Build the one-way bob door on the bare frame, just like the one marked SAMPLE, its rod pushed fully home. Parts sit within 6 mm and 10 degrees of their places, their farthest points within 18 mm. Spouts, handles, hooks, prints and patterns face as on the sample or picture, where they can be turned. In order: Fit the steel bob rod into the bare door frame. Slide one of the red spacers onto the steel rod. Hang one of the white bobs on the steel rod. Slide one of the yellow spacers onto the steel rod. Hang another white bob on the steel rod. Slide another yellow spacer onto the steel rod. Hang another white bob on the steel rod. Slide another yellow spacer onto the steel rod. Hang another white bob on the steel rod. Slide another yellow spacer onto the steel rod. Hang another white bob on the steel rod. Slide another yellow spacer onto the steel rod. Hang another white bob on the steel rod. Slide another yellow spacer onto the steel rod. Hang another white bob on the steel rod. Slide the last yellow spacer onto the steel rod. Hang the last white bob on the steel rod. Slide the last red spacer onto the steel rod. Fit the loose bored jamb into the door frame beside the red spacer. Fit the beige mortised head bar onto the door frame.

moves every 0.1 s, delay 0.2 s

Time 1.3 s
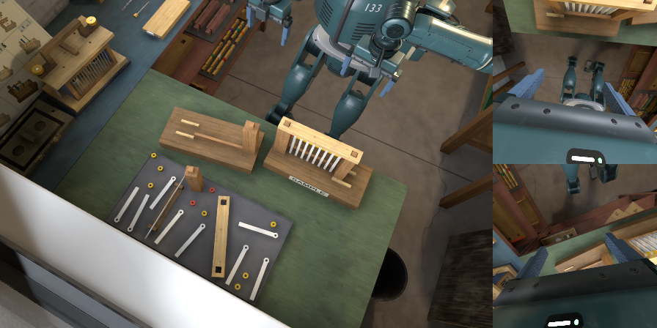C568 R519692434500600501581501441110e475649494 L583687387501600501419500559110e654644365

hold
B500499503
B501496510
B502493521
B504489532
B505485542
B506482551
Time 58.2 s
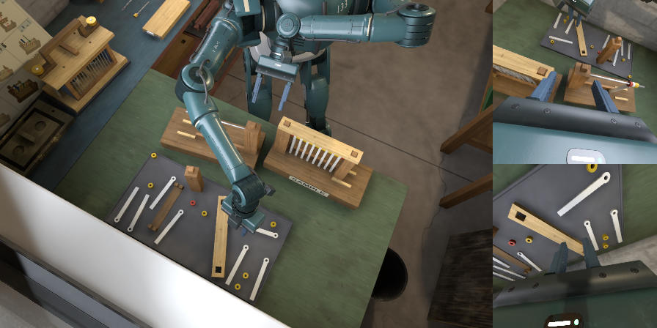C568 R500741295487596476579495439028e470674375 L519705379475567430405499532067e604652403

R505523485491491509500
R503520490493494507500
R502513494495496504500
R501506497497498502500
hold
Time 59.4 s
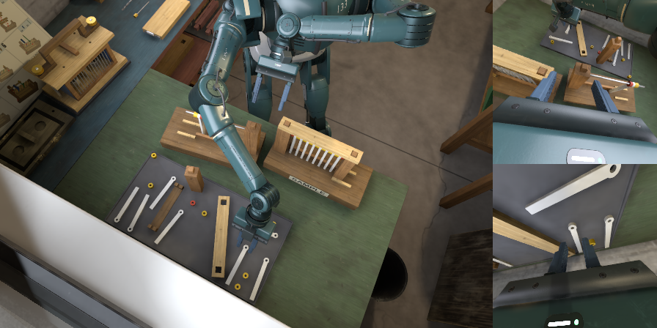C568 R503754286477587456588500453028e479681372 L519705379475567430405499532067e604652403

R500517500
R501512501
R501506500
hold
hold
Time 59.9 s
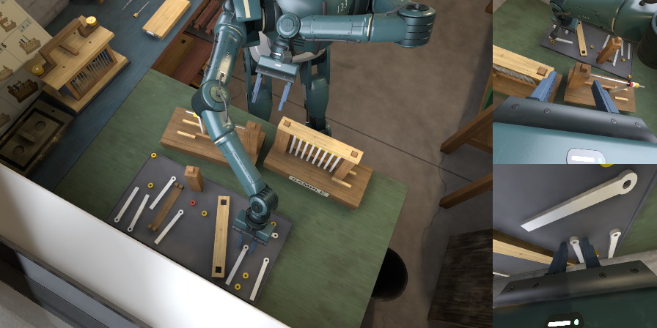C568 R504762286477587456589500454028e480685371 L519705379475567430405499532067e604652403

R500500500500500500472
hold
R500501500
hold
hold
hold
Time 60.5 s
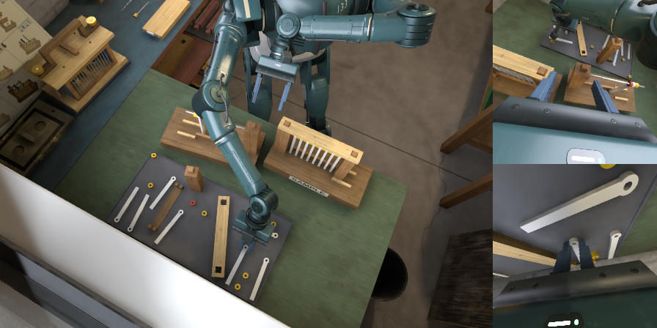C568 R504763286477587455589500454016e480686371 L519705379475567430405499532067e604652403

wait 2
R500495501
R499488502501501499500e498489501
R497476505502503497500
R496466510502504494500
R492459516504506490500
R490456520505509487500
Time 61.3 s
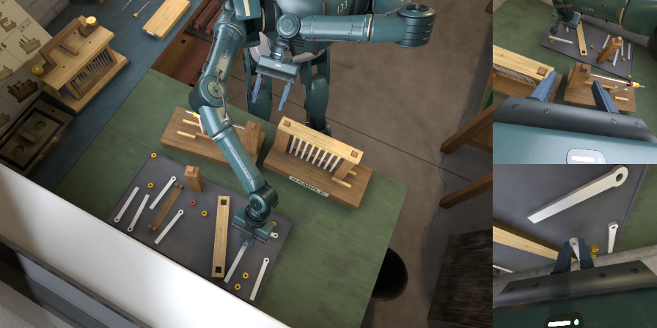C568 R503755288479588458587498452015e479682372 L519705379475567430405499532067e604652403

R489454522506510486500
R489453524506510486500
R489453524507510486500
R488455524507510486500
R484461525507510485500
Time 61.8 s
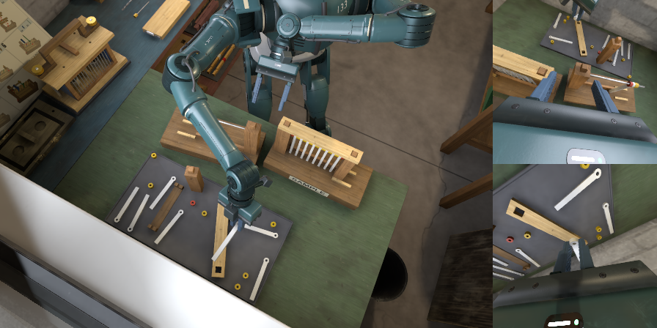C568 R497731299494595468576484437015e462670380 L519705379475567430405499532067e604652403

R479469526506510485500
R473480529506510486500e468501526
R468490532507511486500e466506530
R464497533507510485500e465513534
R461501533506510485500
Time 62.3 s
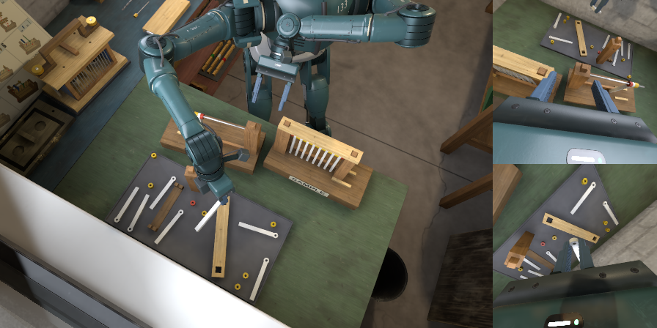C568 R486714314515597479556474421015e447667392 L519705379475567430405499532067e604652403

R460502533506510486500
R461501533506510486500
R461500533507510486500
R461501533507510486500
R461501533506510486500
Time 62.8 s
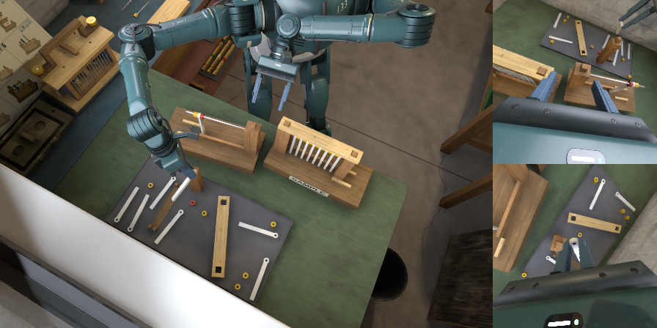C568 R465714332537591484532472410015e429677411 L519705379475567430405499532067e604652403

R460500533506510486500
R460500533506510486500
R461500532506509486500
R464501532506509486500
R470502533507510486500e498519522
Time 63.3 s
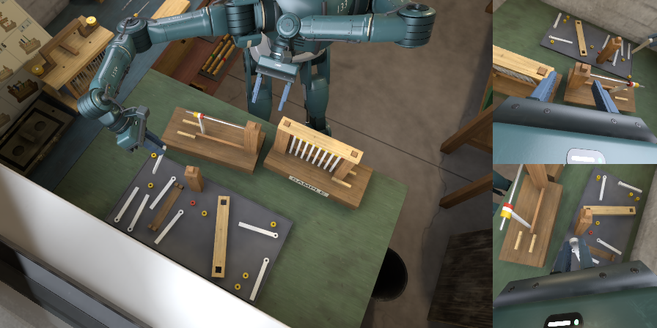C568 R443714350558580485506477403015e422689429 L519705379475567430405499532067e604652403

R485504534507510486500
R502507534506510486500
R518509535506510486500
R529510535506510486500e509532544
R532510532506508487500e512530541
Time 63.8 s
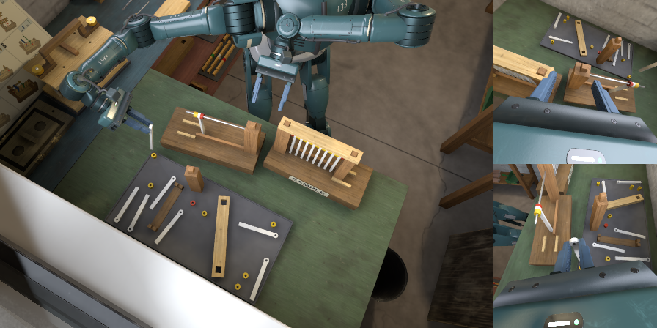C568 R435716368574565480483490402015e421700444 L519705379475567430405499532067e604652403

R529509527505507489500e513524536
R520507519503505492500
R511504511502503495500
R505502505
R502501502
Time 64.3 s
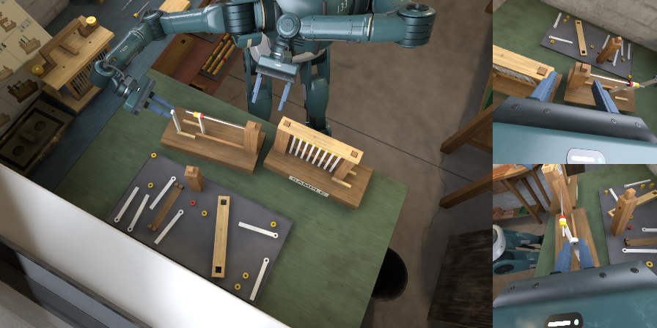C568 R448720382582551474468503405015e427714464 L519705379475567430405499532067e604652403

hold
hold
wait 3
R505501503
R510503506
R512505506
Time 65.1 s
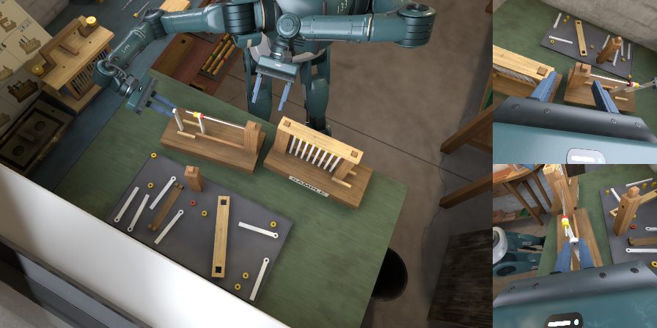C568 R449721383582551474468504405015e427714466 L519705379475567430405499532067e604652403

R512507505
R510507503499500500500
R508506500
R509503497
R511501496
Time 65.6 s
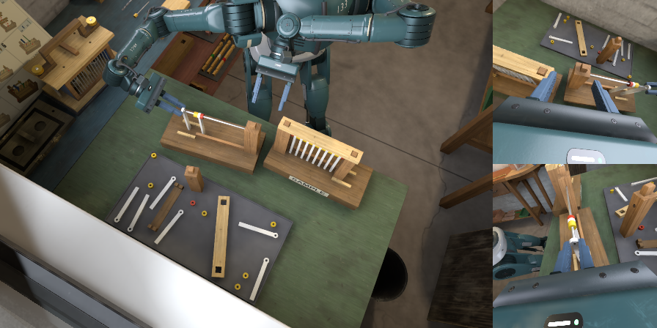C568 R455724386582550474468503405015e429716470 L519705379475567430405499532067e604652403

R516500494e500503497
R520499493e500504496
R519499494
R514499495
R507500498
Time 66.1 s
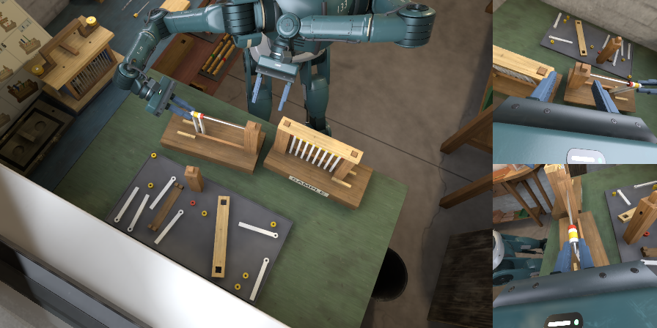C568 R463724383582551474468503405015e430717469 L519705379475567430405499532067e604652403

hold
hold
hold
hold
R500500500500500500513
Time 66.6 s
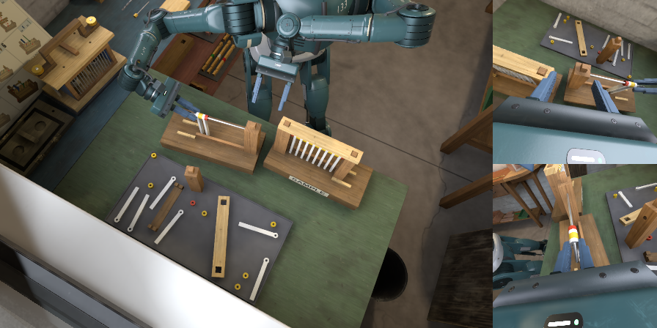C568 R466724382582550474468503405015e429717469 L519705379475567430405499532067e604652403

hold
hold
hold
hold
R497498500
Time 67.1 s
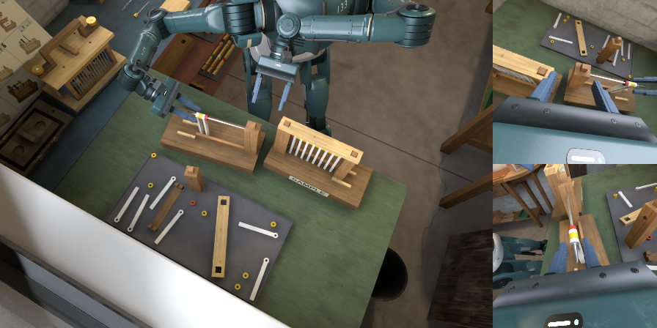C568 R466724382582550474468503405028e429717469 L519705379475567430405499532067e604652403

R493495502
R488489503501500502500
R483483503502500504500
R479486497503500508500
R477493488503500512500e489483480
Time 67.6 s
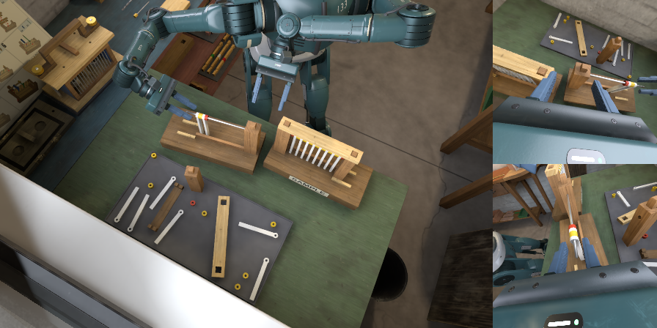C568 R462721383581552474468503405028e429716469 L519705379475567430405499532067e604652403

R477506478504500514500e488481473
R476520469505500515500e489481470
R475530463505500516500
R475533460504500516500
R475534460504500516500
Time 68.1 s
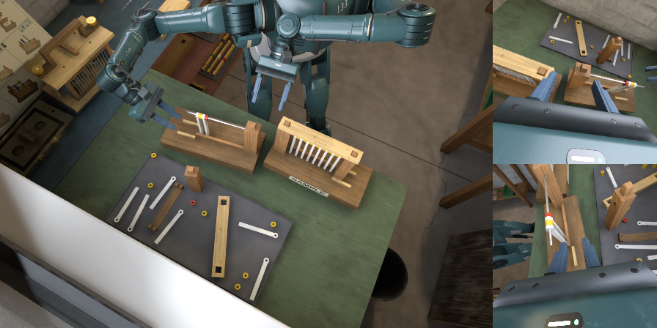C568 R450723372567572479468503405028e423707458 L519705379475567430405499532067e604652403

R474534460505500516500
R473534460505500516500
R473534460504500517500
R475531463503500516500
R478527468503500514500
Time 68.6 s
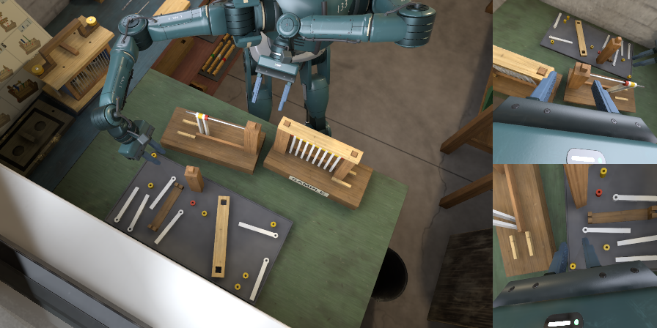C568 R436742351543589487468502405028e421693436 L519705379475567430405499532067e604652403

R484520476502500510500
R490512485501500506500
R494506492501500504500
R498503497
hold
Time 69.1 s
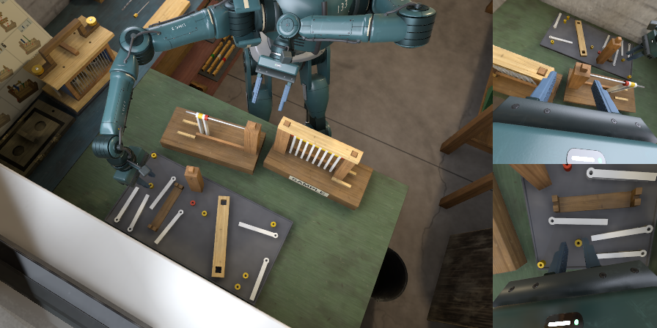C568 R427752338526596492469500405028e426685416 L519705379475567430405499532067e604652403

hold
R499500500
hold
hold
R500504500
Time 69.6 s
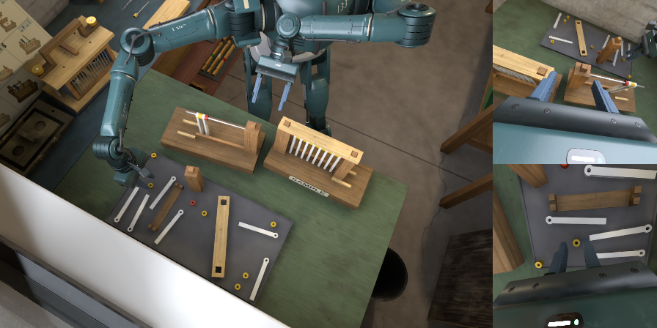C568 R426753337524597492469500405028e427685415 L519705379475567430405499532067e604652403

R500509500
R500516500
R499520499
R499518500
R499512500
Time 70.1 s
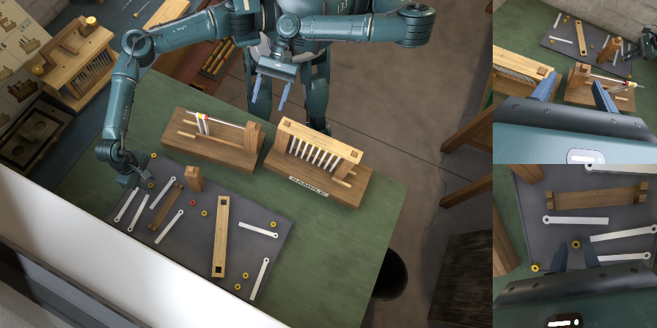C568 R427758337524597492469500405028e427685414 L519705379475567430405499532067e604652403

hold
R500501500
hold
R500500500500500500472
hold
hold
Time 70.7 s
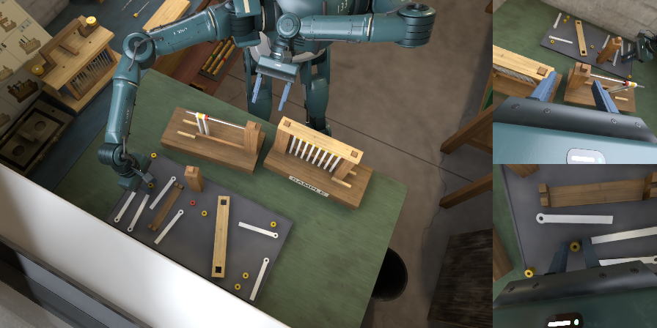C568 R426762337524597492469500405028e428686412 L519705379475567430405499532067e604652403

hold
hold
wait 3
R500496500
R501491501499500499500
R503485505498500496500
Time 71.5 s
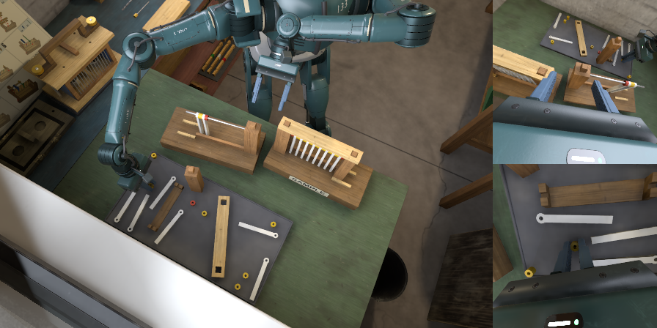C568 R426762337524597492469500405015e428686412 L519705379475567430405499532067e604652403

R505482509498500492500
R508482513496500488500
R510484516495500485500
R511485518495500484500
R511486519494500483500
